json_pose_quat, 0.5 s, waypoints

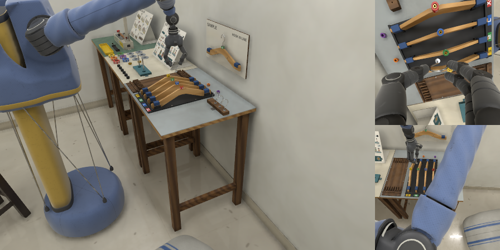R 751 -63 1020, 0 -1 -100, -96 29 -1, 38, tips 0 -31 176, 15 32 178, -15 28 177. Base. Camera 152 -1672 1651, 32 78 -54, 91 -40 -4
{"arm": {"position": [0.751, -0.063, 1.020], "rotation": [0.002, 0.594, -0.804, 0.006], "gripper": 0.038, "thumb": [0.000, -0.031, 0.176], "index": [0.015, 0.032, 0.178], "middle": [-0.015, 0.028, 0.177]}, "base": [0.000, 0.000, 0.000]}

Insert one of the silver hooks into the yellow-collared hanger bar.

{"arm": {"position": [0.719, -0.002, 1.033], "rotation": [0.004, 0.581, -0.814, -0.001], "gripper": 0.023, "thumb": [0.000, -0.028, 0.175], "index": [0.015, 0.027, 0.177]}}
